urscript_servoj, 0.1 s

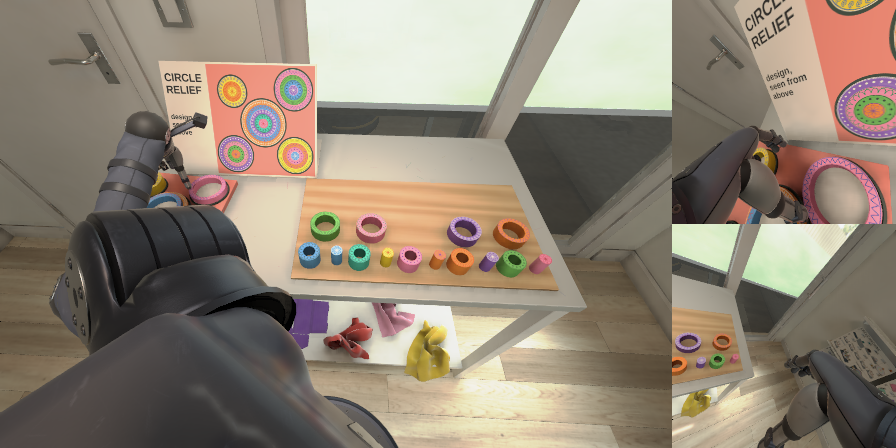R joints 91 34 -64 117 -115 105 -108, 499 -101 348, 0 0 -100, 100 0 0, 96, tips 15 -12 123, 21 106 124, 4 106 125, -13 107 122, -28 104 102. L joints -32 39 66 94 24 -79 40, 173 770 79, 1 0 -100, -7 -100 0, 85, tips 15 3 125, 24 -97 126, 6 -97 125, -10 -40 66, -21 -39 59. Torso joints 705. Base. Head 49 52. Camera 100 57 610, 40 47 -79, 75 -66 0
servoj([1.5863, 0.6018, -1.1214, 2.0429, -2.0100, 1.8408, -1.8790]) # right
rq_move(0) # right
set_thumb([0.015, -0.012, 0.123]) # right
set_index([0.021, 0.106, 0.124]) # right
set_middle([0.004, 0.106, 0.125]) # right
set_ring([-0.013, 0.107, 0.122]) # right
set_little([-0.028, 0.104, 0.102]) # right
servoj([-0.5613, 0.6741, 1.1456, 1.6338, 0.4195, -1.3731, 0.6962]) # left
rq_move(28) # left
set_thumb([0.015, 0.003, 0.125]) # left
set_index([0.024, -0.097, 0.126]) # left
set_middle([0.006, -0.097, 0.125]) # left
set_ring([-0.010, -0.040, 0.066]) # left
set_little([-0.021, -0.039, 0.059]) # left
set_torso([0.705])
set_base([0.000, 0.000, 0.0000])
set_head([0.8556, 0.9059])

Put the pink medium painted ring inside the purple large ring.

servoj([-0.5419, 0.6453, 1.0717, 1.7612, 0.4249, -1.4085, 0.7057]) # left
rq_move(29) # left
set_middle([0.006, -0.098, 0.125]) # left
set_base([0.000, 0.000, -0.0002])
